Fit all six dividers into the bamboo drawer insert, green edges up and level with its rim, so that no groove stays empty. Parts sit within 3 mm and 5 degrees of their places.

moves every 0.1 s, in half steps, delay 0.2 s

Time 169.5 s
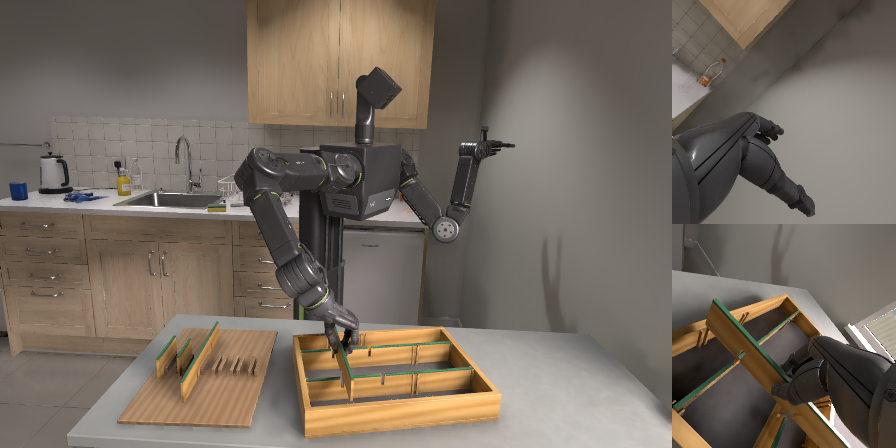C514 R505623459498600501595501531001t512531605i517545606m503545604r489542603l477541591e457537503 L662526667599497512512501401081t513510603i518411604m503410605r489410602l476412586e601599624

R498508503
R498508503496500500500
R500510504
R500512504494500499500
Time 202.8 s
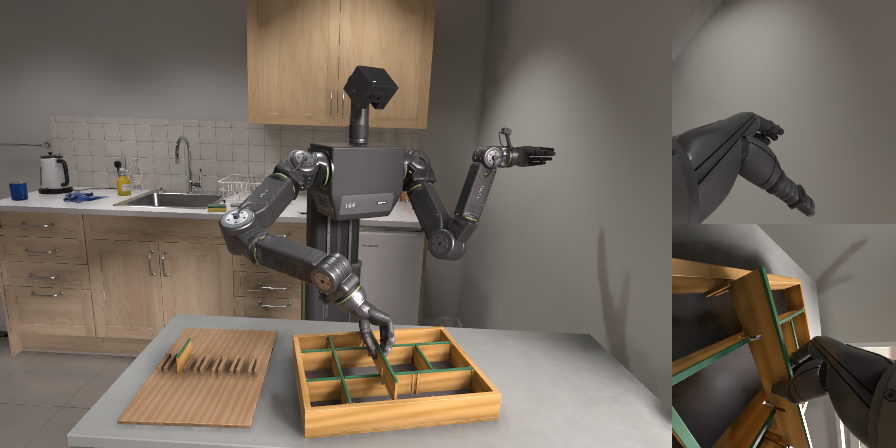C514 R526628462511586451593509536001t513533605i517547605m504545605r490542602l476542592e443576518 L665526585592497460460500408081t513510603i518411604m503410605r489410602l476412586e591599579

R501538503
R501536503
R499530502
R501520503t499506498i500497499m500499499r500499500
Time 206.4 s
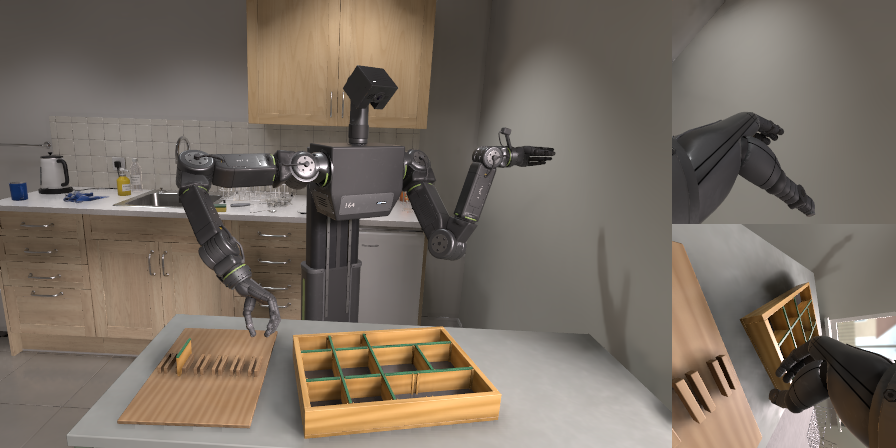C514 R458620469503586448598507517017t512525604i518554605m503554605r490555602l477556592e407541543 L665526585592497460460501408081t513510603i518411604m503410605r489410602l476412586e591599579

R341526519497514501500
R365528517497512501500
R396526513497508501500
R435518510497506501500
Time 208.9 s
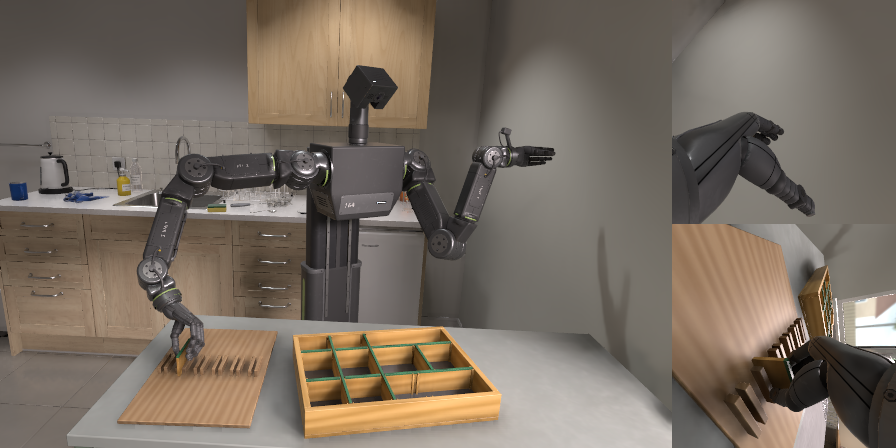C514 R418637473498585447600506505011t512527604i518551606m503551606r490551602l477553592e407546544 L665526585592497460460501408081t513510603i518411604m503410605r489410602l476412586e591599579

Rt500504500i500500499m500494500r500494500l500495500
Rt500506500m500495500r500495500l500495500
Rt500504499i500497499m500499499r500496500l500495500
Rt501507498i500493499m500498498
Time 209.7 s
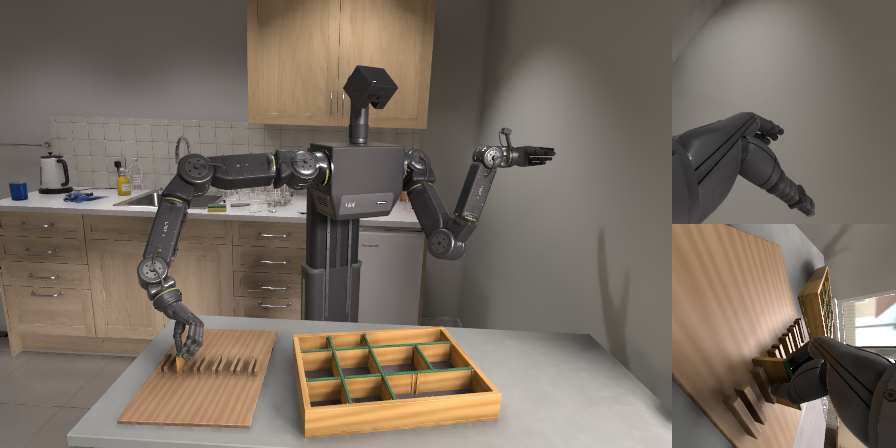C514 R418637473498585447600506505003t513531605i518550606m503545606r489543603l477543592e407546544 L665526585592497460460500408081t513510603i518411604m503410605r489410602l476412586e590599579

R498482503
R498466503
R499444502
R503428504t500506498i500499500m500498499
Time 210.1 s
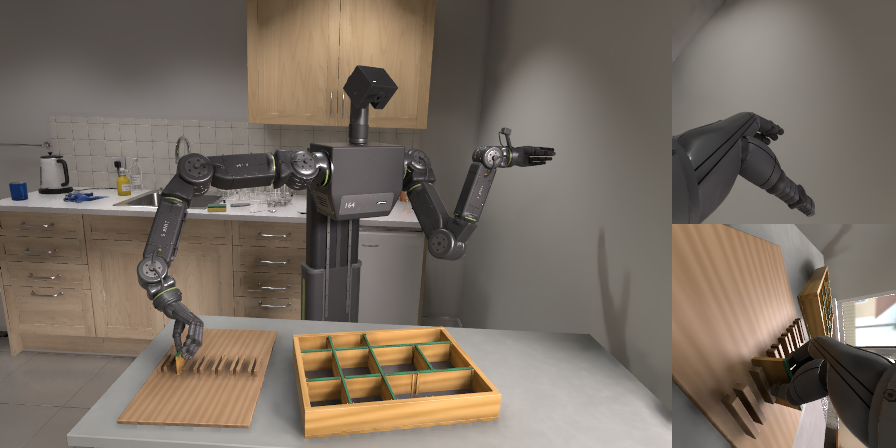C514 R418636473498585447600506505002t513531605i518548605m503544606r489542603l477542592e407545544 L665526585592497460460501408081t513510603i518411604m503410605r489410602l476412586e590599579

R502422501
R502424501
R502440501t499504499i499497499r500500499
R501456503
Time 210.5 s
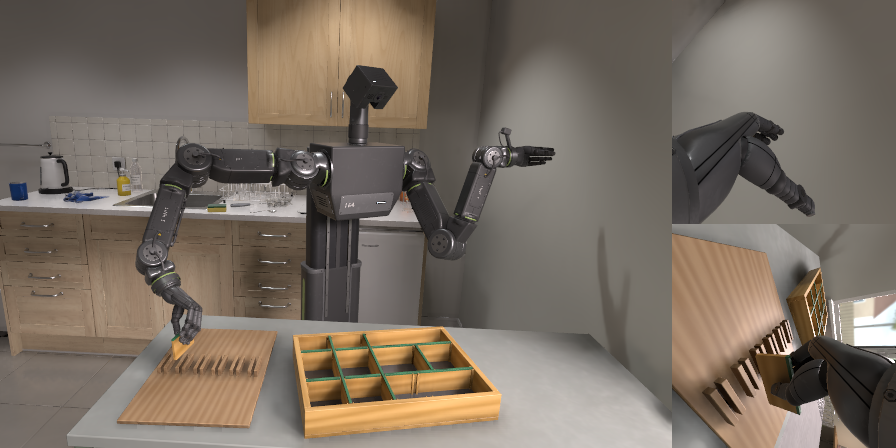C514 R418626473497585447600506505002t513532604i518548606m503544605r490541602l477542592e405539548 L665526585592497460460500408081t513510603i518411604m503410605r489410602l476412586e591599579

R501474503
hold
hold
hold
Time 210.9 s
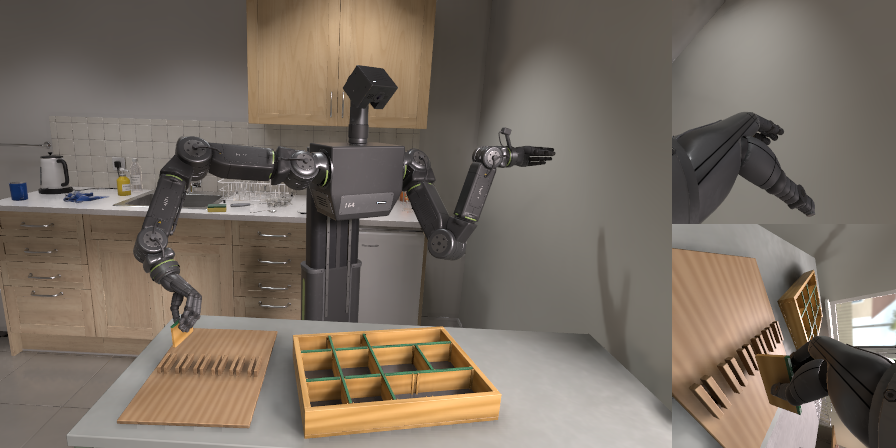C514 R418620473497585447600506505002t513531605i517548605m503544605r490541602l477542592e404535550 L665526585592497460460501408081t513510603i518411604m503410605r489410602l476412586e590599579

hold
R527494497
R559492489500496500500
R600488480499492502500
R631486474499490502500
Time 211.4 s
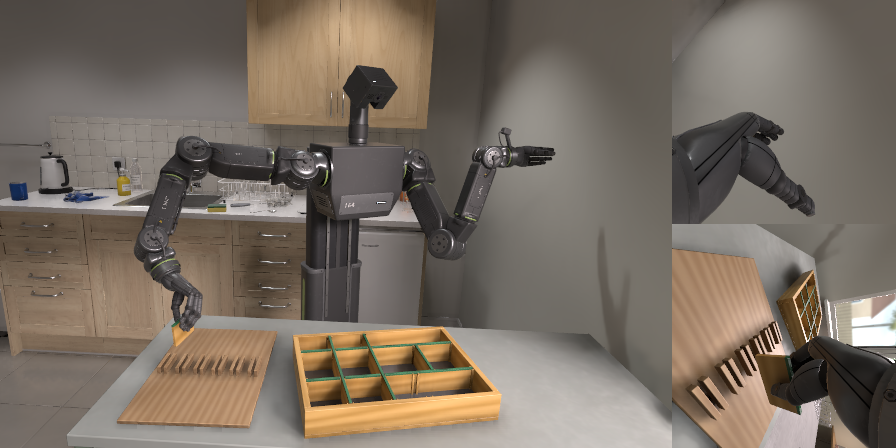C514 R420619473498585447600506505002t513531605i517548605m503544605r490541602l477542592e404535551 L665526585592497460460501408081t513510603i518411604m503410605r489410602l476412586e591599579

R653486468496488503500
R664488465496488503500
R669490463497488501500t498505498m501499499
R671490464497486501500t498506498
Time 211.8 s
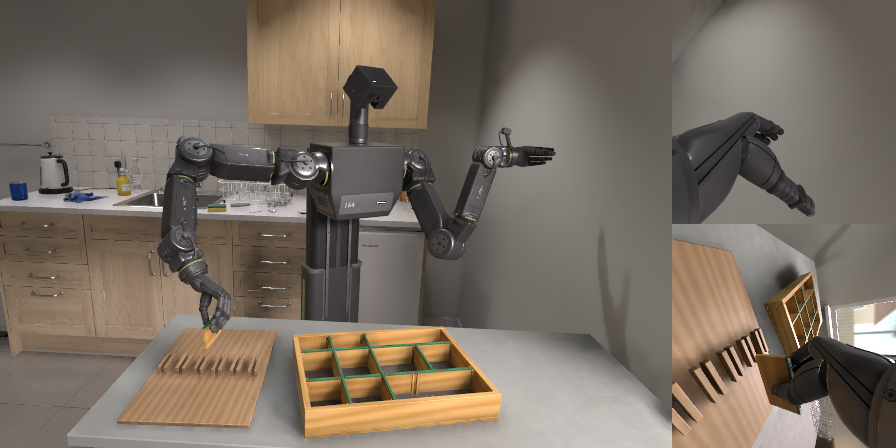C514 R439618468499585447599508510002t513531605i517548605m503544605r490541602l477542592e406535548 L665526585592497460460501408081t513510603i518411604m503410605r489410602l476412586e591599579

R671490464497488501500t498507498i500496498m500498499l500499500
R671492464495488502500
R672494463495488502500t499506498e560608433
R672496463495488502500
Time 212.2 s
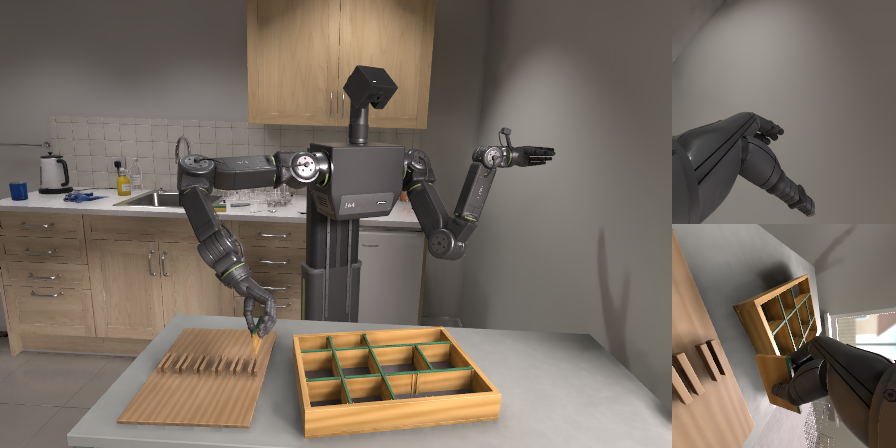C514 R465617462502585447598509518002t512532605i517547605m503545605r490541602l477542592e409545540 L665526585592497460460501408081t513510603i518411604m503410605r489410602l476412586e590599579

R673496461496488503500
R673498464496488503500
R673502464496488503500
R672504465496486503500
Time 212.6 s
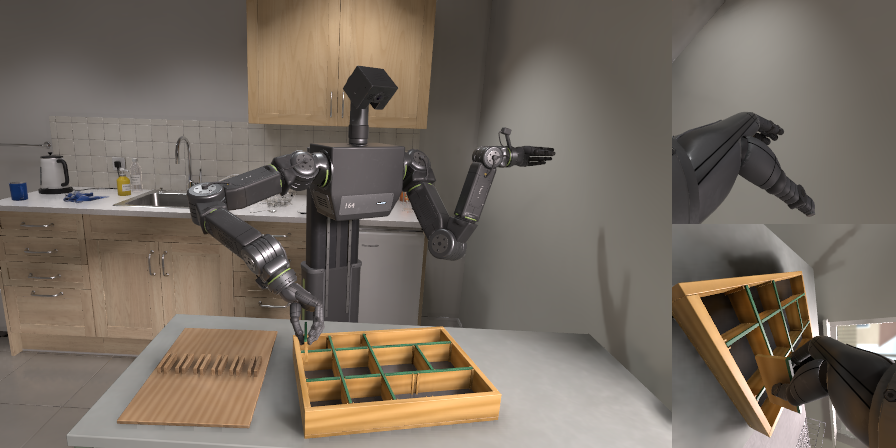C514 R491617456505584446597510524001t512532604i517547605m503544605r490541602l477541592e419561530 L665526585592497460460501408081t513510603i518411604m503410605r489410602l476412586e591599579

R672508465496486503500
R671510464496486503500
R667514467495488504500
R659516469494488503500
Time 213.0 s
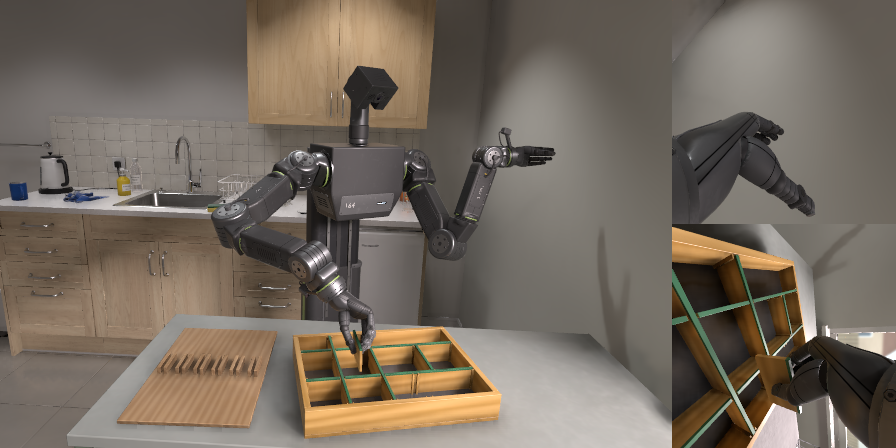C514 R517618450508583445595511530002t512532604i517547605m503544605r490541602l477541592e438572518 L665526585592497460460501408081t513510603i518411604m503410605r489410602l476412586e591599579

R634516476496490503500
R605516483496490503500
R567510491497494501500
hold
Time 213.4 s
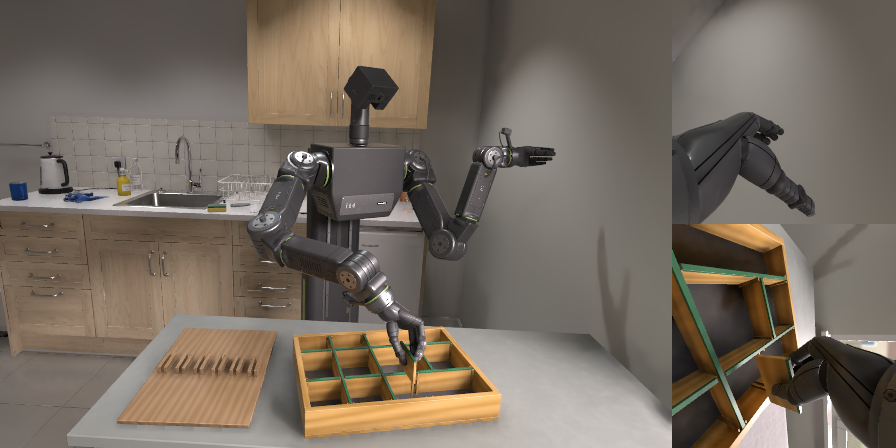C514 R541621444510583444593513536002t512532604i517547605m503544605r490541602l477541592e461576511 L665526585592497460460500408081t513510603i518411604m503410605r489410602l476412586e591599579

R512502500
Rt499505499i500498500m501499500
hold
hold
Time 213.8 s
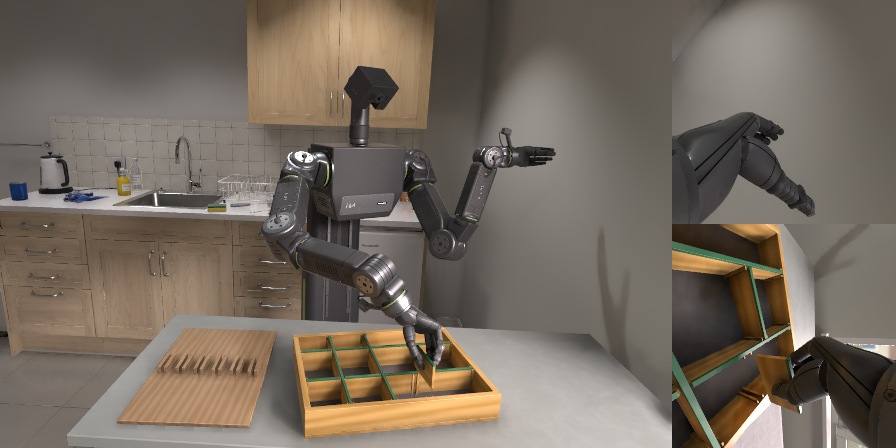C514 R547622443511582444592514537002t512532604i517547605m503544605r490541602l477541592e470576510 L665526586592497460460500408081t513510603i518411604m503410605r489410602l476412586e591599579

Ri500497499
hold
R496498503
hold
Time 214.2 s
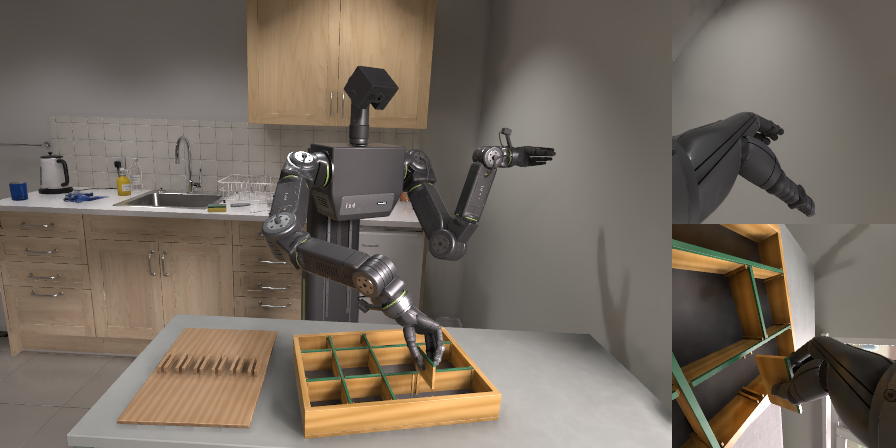C514 R548622443511582444592514537002t512532605i517548605m504545606r490542602l477541592e471576510 L665526585592497460460500408081t513510603i518411604m503410605r489410602l476412586e591599579

R497500501
hold
hold
hold
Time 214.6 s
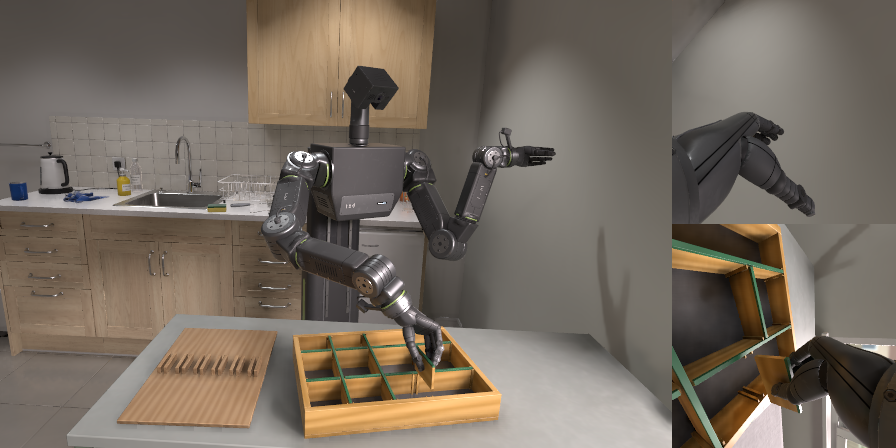C514 R547622443511582444592514537002t512532605i517547605m504545606r489542602l477541592e470576510 L665526585592497460460500408081t513510603i518411604m503410605r489410602l476412586e591599579

hold
R497500505497506501500
R499504506495512502500
R498508508
R499510506
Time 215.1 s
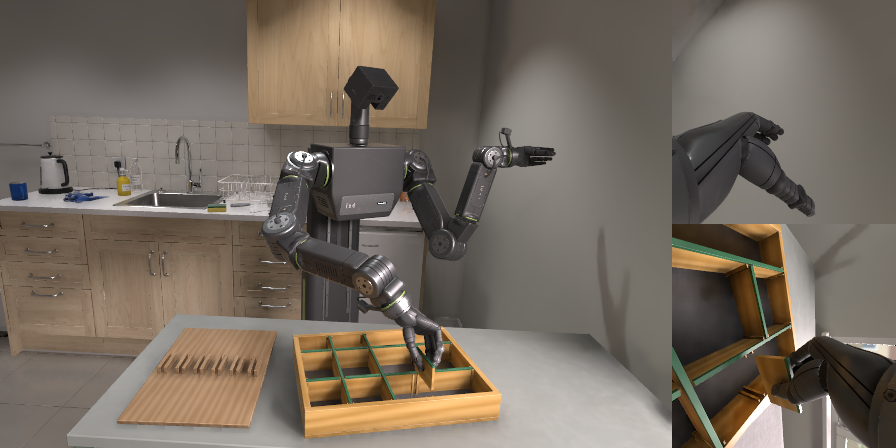C514 R547622443510582443592514536002t512532605i517547605m504545606r490542602l477541592e470576510 L665526585592497460460500408081t513510603i518411604m503410605r489410602l476412586e591599579

R498512503
R499512502
R498510503498500499500
R500508504
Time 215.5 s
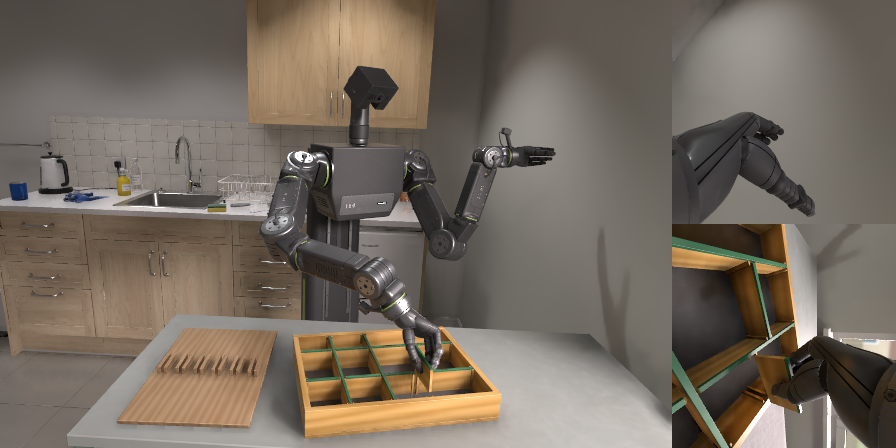C514 R547624444507581441593515532002t512532605i517547605m504545606r490542602l477541592e469577510 L665526586592497460460500408081t513510603i518411604m503410605r489410602l476412586e591599579

R500508504500500500500t500505498
R499508502504500500500
R501508498510500503500
R502506497514500503500
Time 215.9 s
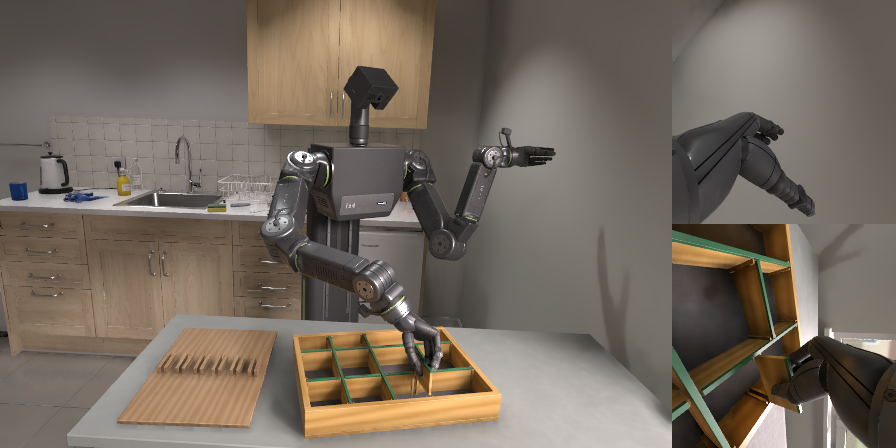C514 R547626444507581441593515532002t512532605i517547605m504545606r490542602l477541592e469578511 L665526585592497460460500408081t513510603i518411604m503410605r489410602l476412586e591599579

R501504498512500502500
hold
hold
hold
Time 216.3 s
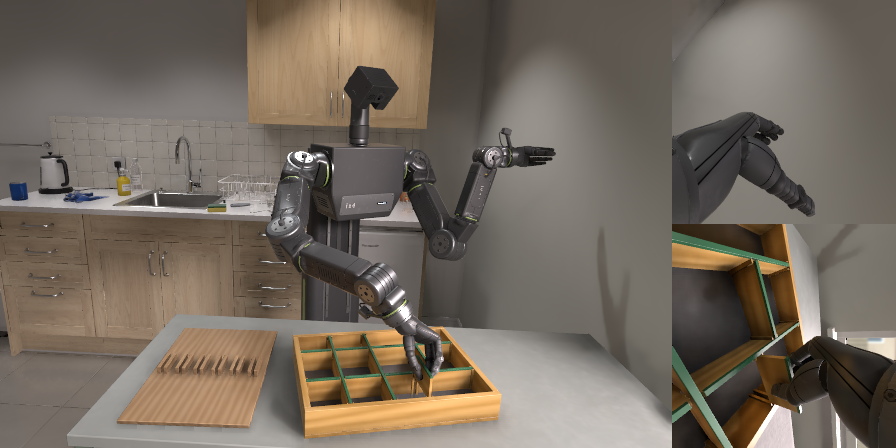C514 R547627443506584446593514533002t512532605i517547605m504545606r490542602l477541592e473577510 L665526585592497460460500408081t513510603i518411604m503410605r489410602l476412586e591599579

hold
hold
R499510502
R499522502
R499534502
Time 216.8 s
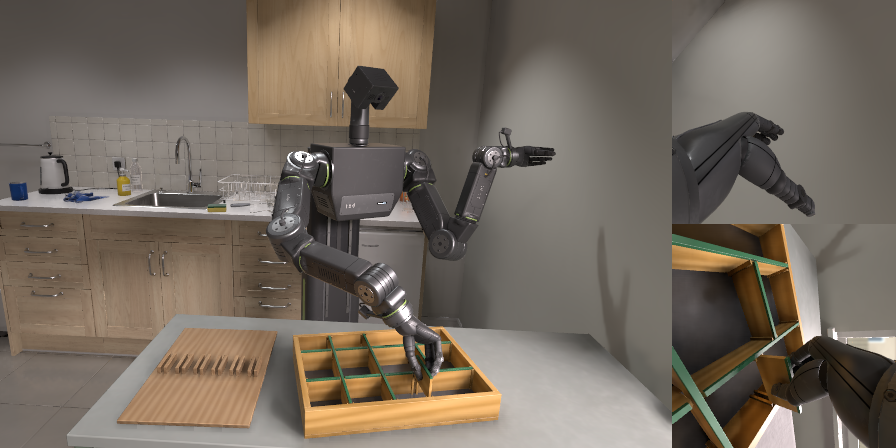C514 R547627443506585447593514533002t512532605i517547605m504545606r490542602l477541592e473577510 L665526586592497460460500408081t513510603i518411604m503410605r489410602l476412586e591599579

R499538502
R499540502
R500538504
R500530504
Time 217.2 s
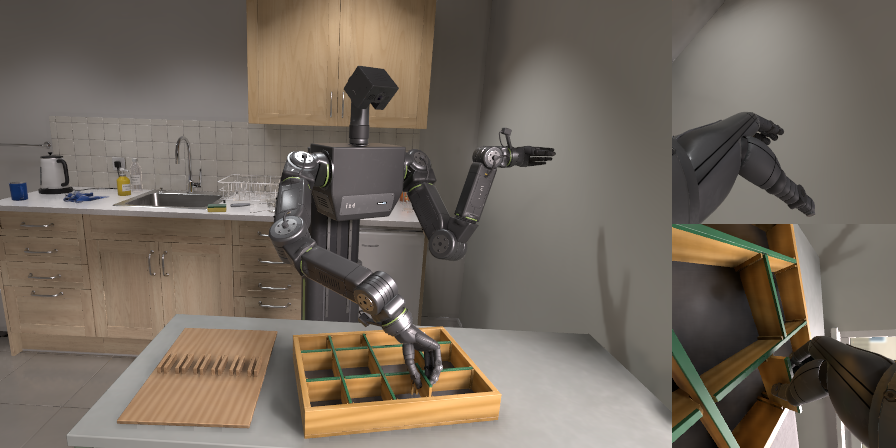C514 R547632443506585447593514533002t512532605i517547605m504545606r490542602l477541592e475578511 L665526585592497460460500408081t513510603i518411604m503410605r489410602l476412586e591599579

R498520503t500503499i500498499
Rt500501500i500499500m500499500
Rt500499500i500501500m500501500r500501500l500501500
Rt500499500i500502500m500502500r500502500l500502500
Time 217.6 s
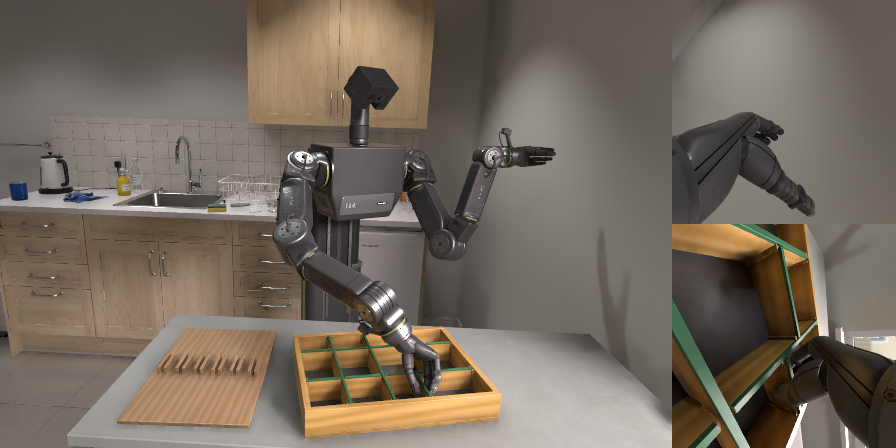C514 R547637443506585447593514533002t513531605i518547605m504545606r490542602l477541592e477580512 L665526585592497460460500408081t513510603i518411604m503410605r489410602l476412586e591599579

R499500502t500498500i500502500m500503500r500503500l500503500
Rt500498500i500503500m500503500r500503500l500503500
Rt500495500i500506500m500508500r500507500l500507500
Ri500504500r500508500l500509500
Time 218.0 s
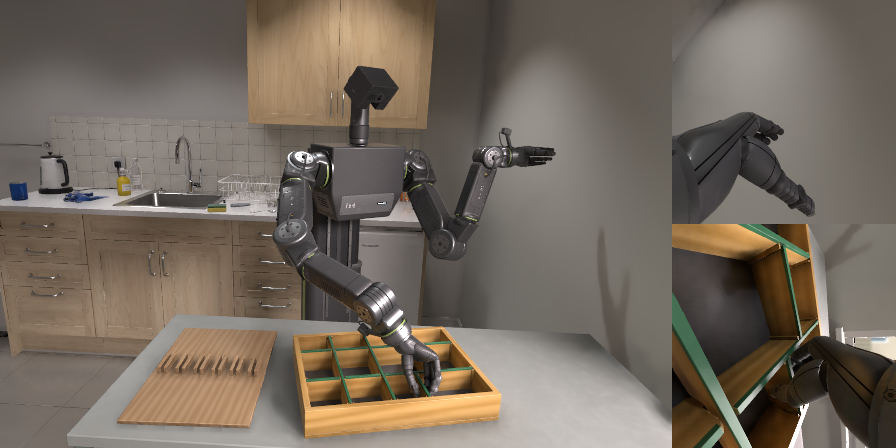C514 R547638443506585447593514533006t513529605i518549605m504547606r490544602l477544592e477581512 L665526586592497460460500408081t513510603i518411604m503410605r489410602l476412586e591599579

Rr500508500
Rl500507500
hold
Rm500500499
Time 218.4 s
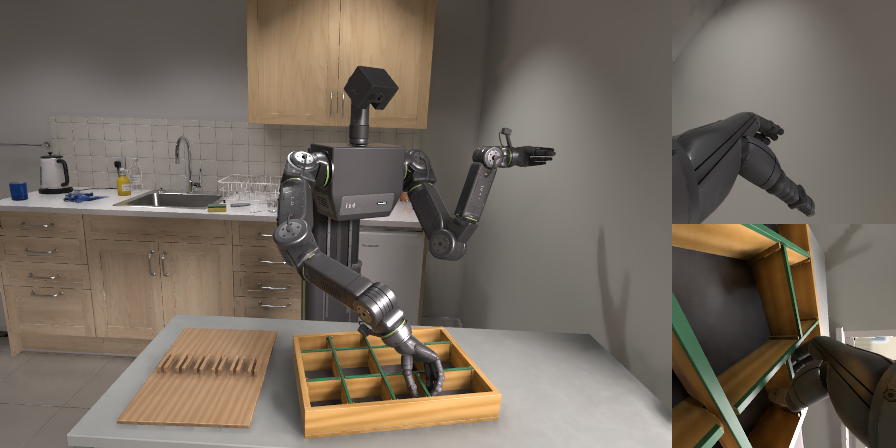C514 R547638443506585447593514533016t512525605i518554605m504554606r490553602l477553592e477581512 L665526586592497460460500408081t513510603i518411604m503410605r489410602l476412586e591599579

Rr500501500
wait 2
R500470504
R499438506t500497500i500503500m500502500r500502500l500502500
R494396515500498496500t500492500i500508500m500508500r500508500l500508500
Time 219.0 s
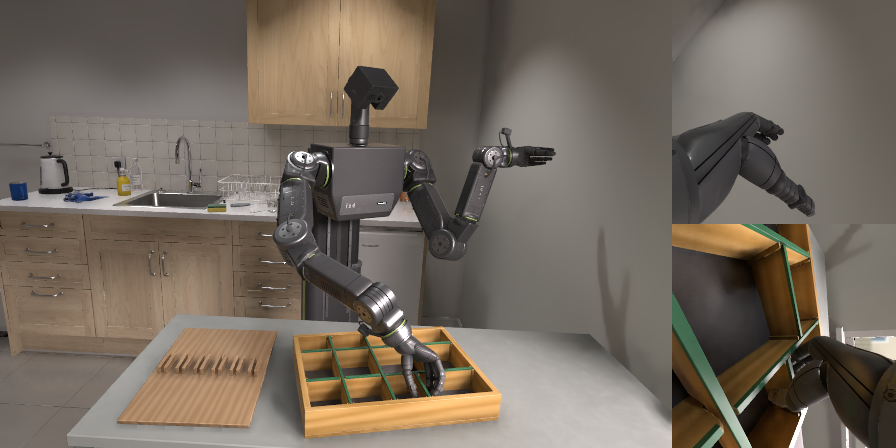C514 R547638443506585447593514533017t513525605i518554605m504554605r489555602l477556592e477581512 L665526585592497460460500408081t513510603i518411604m503410605r489410602l476412586e591599579

R483368530500498491500t500487500i500513500m500513500r500513500l500510500
R467362555503494481500t500489500i500511500l500511500
R456370576506492473500
R452396583507492472500
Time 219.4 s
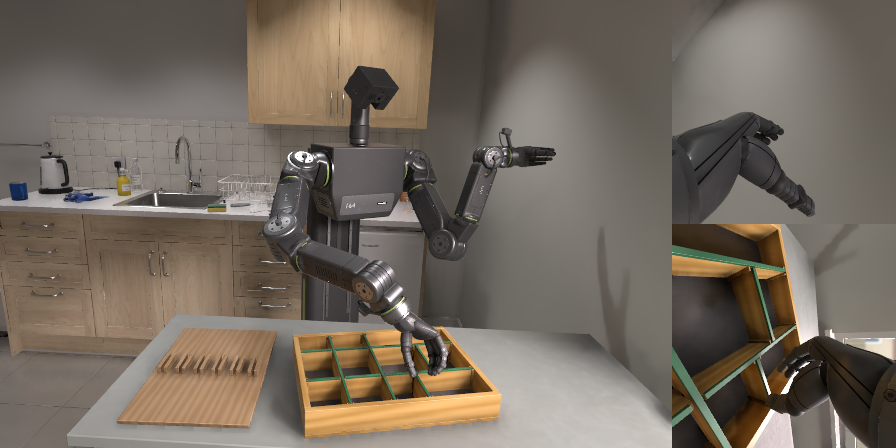C514 R546623445509584447593512534036t513516605i518564605m504564605r489564602l477565592e471577510 L665526585592497460460500408081t513510603i518411604m503410605r489410602l476412586e591599579

R456422574505492475500
R471452552504494484500
R486476529503496490500
hold
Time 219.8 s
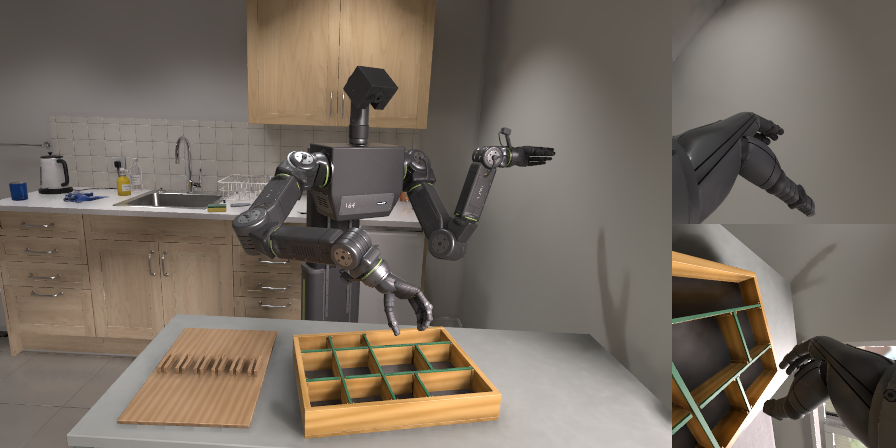C514 R540607456522583449593498537044t512511605i518568605m504568605r489568602l477570592e453574512 L665526586592497460460500408081t513510603i518411604m503410605r489410602l476412586e591600579

hold
R500498504
hold
hold
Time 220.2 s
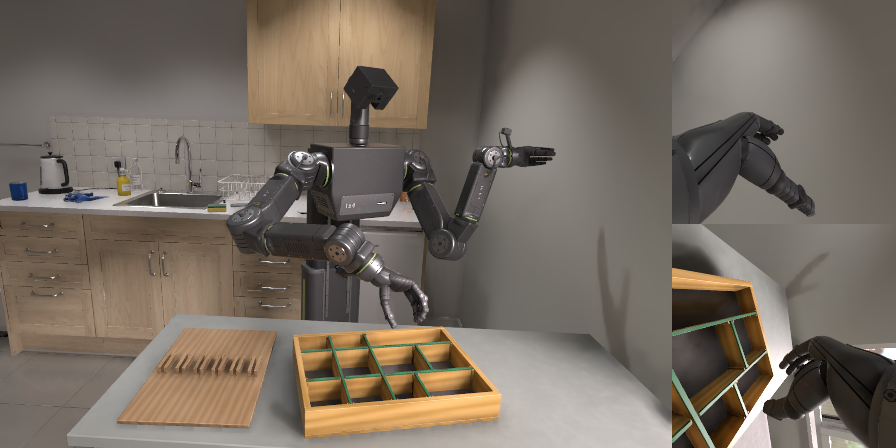C514 R539605459525583451592495538044t512511605i518568605m504568605r489568602l477570592e449574514 L665526585592497460460501408081t513510603i518411604m503410605r489410602l476412586e591599579

hold
hold
hold
hold
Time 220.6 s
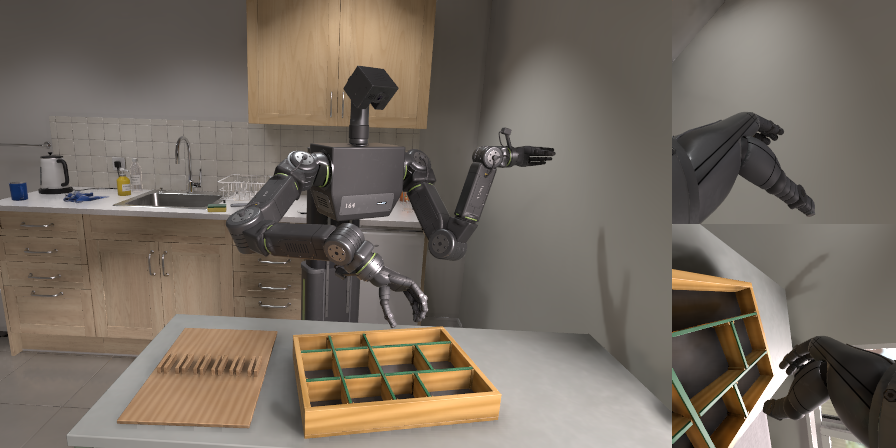C514 R539605459525583451592495538044t512511605i518568605m504568605r489568602l477570592e448574514 L665526585592497460460500408081t513510603i518411604m503410605r489410602l476412586e591599579

hold
hold
hold
hold
